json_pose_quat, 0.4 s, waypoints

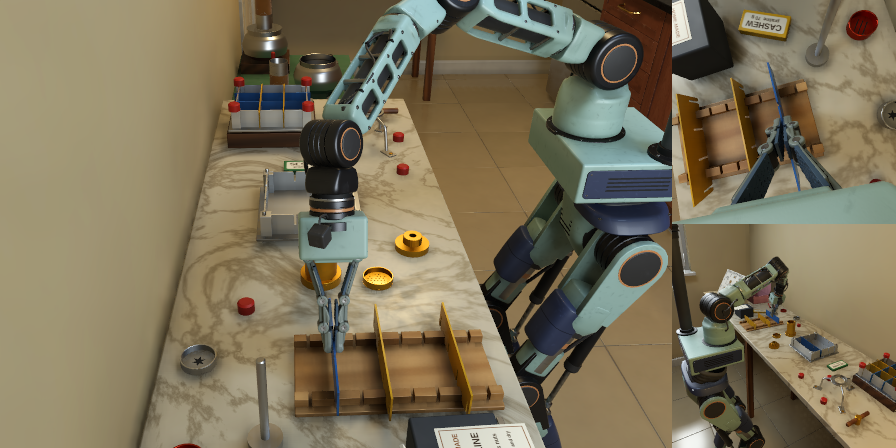R 558 446 67, 0 37 -93, 100 0 0, 2. Base. Camera 611 1157 704, -6 -85 -53, -100 7 1
{"arm": {"position": [0.558, 0.446, 0.067], "rotation": [0.133, -0.695, -0.694, -0.135], "gripper": 0.002}, "base": [0.000, 0.000, 0.000]}

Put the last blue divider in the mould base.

{"arm": {"position": [0.560, 0.417, 0.147], "rotation": [0.133, -0.694, -0.694, -0.135], "gripper": 0.000}, "base": [0.000, 0.001, -0.001]}
